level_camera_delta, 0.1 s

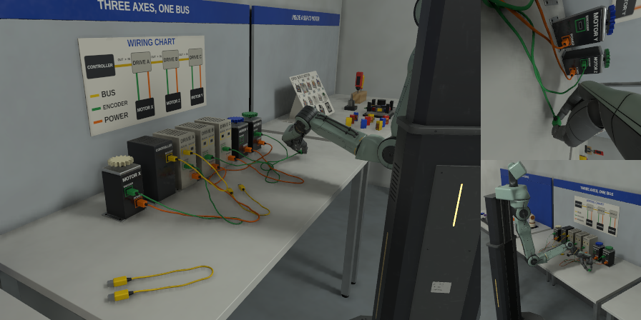R 255 482 1536, 48 73 48, -71 0 71, 5, tips 20 40 148, 21 74 150, 8 54 76, -13 51 68. Base. Camera 521, 0 32 95, 100 0 0

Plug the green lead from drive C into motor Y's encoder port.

R483470494500480500495t501507498i501492498m500500500r500501500 B500500500
